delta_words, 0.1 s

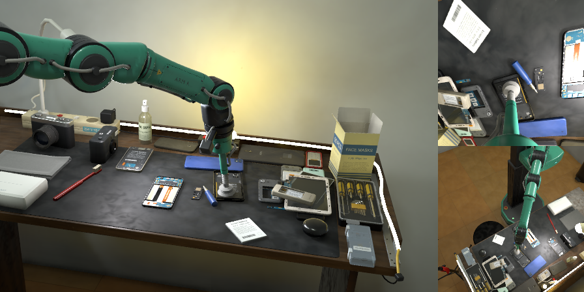R 55 638 1137, 15 98 11, -96 12 26, 40. Camera 646, 2 41 91, 100 -5 0

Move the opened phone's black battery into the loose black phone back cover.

R right 1 up 2 away 1 tipaway 0
